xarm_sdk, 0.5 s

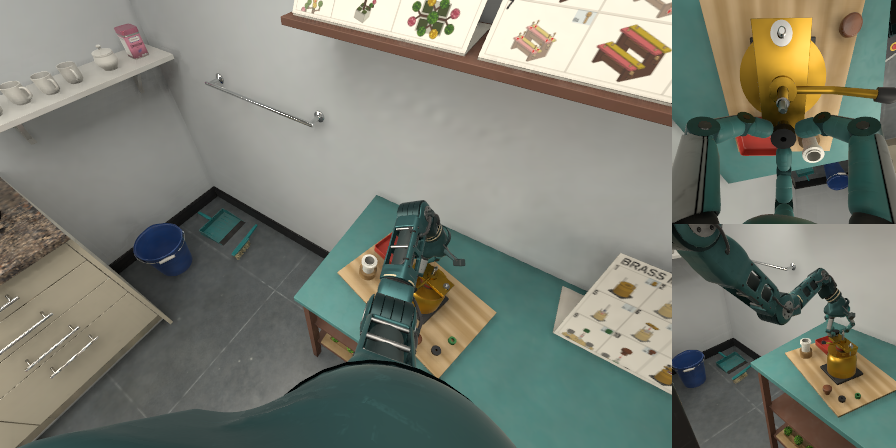R 603 -48 172, 0 1 -100, -50 87 1, 28, tips 0 -23 136, 19 11 136, -18 11 135. Base. Camera 100 27 918, 58 22 -78, 35 -93 0
arm.set_servo_cartesian([602.6, -48.3, 172.4, 179.6, 0.2, -150.0])
arm.set_gripper_position(159)
arm.move_thumb(0.0, -22.5, 135.7)
arm.move_index(19.5, 11.3, 135.5)
arm.move_middle(-18.4, 10.6, 134.8)
base.move(0.0, 0.0, 0.0)

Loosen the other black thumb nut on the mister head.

arm.set_servo_cartesian([602.9, -49.3, 172.8, 180.1, -0.1, -189.6])
arm.set_gripper_position(46)
arm.move_thumb(0.0, -4.8, 125.2)
arm.move_index(-1.3, -0.2, 120.1)
arm.move_middle(1.3, -0.8, 119.8)
